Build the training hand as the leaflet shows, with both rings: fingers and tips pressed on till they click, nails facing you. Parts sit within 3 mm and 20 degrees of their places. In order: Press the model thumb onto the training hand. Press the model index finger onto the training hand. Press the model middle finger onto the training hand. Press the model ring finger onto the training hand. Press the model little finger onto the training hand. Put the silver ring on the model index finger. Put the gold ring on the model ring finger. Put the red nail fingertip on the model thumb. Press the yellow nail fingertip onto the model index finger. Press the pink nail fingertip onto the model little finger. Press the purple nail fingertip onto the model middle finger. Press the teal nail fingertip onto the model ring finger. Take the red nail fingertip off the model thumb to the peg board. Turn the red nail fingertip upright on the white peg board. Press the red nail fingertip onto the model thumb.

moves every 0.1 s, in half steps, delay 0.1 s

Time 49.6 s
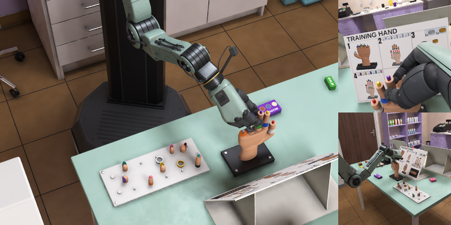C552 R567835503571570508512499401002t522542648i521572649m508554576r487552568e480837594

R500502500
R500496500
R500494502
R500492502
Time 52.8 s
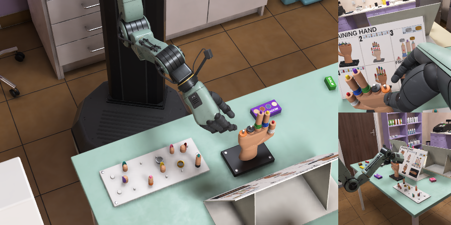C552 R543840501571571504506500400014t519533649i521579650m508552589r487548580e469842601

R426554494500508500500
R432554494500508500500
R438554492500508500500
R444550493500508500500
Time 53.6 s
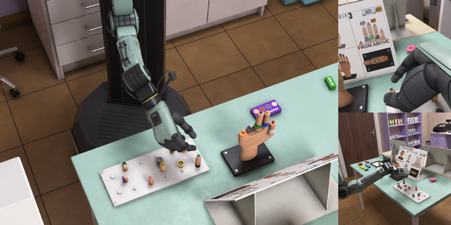C552 R518862498571571497495500400014t519533649i521579650m508552589r487548580e461844612

R482538491
R492534494
R498520496
hold
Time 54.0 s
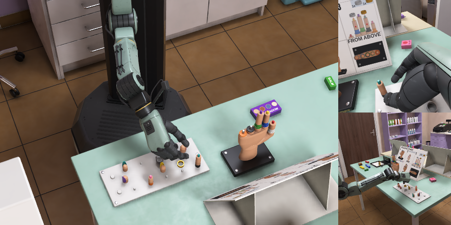C552 R514870496571570496495500400014t519533649i521579650m508552589r487548580e461845613

hold
hold
R512510495
R523522487
R527526486
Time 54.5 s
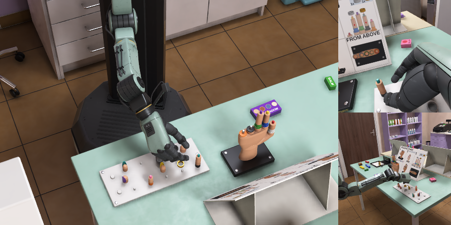C552 R515872495571571496494500400014t519533649i521579650m508552589r487548580e461844613

R527524488
R525522491
R520520495
R516518499
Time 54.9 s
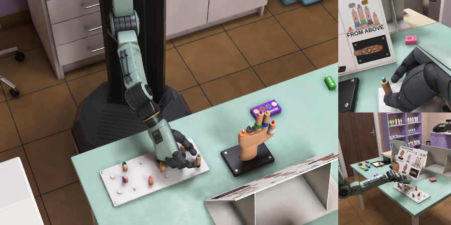C552 R521878492571571496495500400014t519533649i521579650m508552589r487548580e462844609

R512514501
R508506500
R502502500
hold
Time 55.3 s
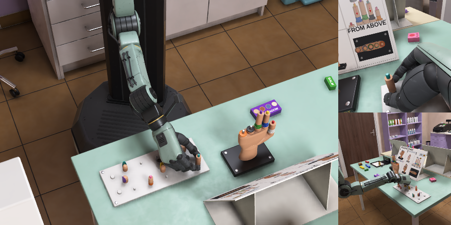C552 R523881492571571496495500400014t519533649i521579650m508552589r487548580e463844609

hold
Rt500504500i500499500
Rt500507500i500496500
hold
Rt500506500i500496500
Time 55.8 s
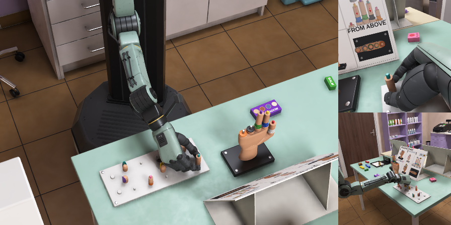C552 R523881492571571496494500400008t519537649i521577650m507552589r487548580e463844609

Rt500505500i500496500
Rt500505499i501496500
Rt500501499i500499500
Rt501506498i501495498m500500499r500500499
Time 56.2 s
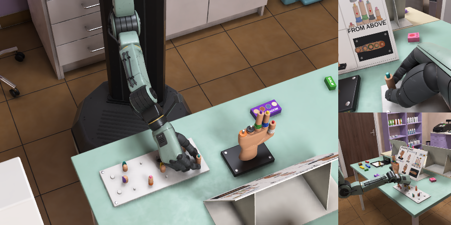C552 R523881492571571496494500400003t520541649i521574650m507552590r487548580e463844609

Rt501510497i501491497m501500496r500500496
Rt501514496i502488496
R500498500t501513496m500500496r500500496
R500496500m500500496r500500497
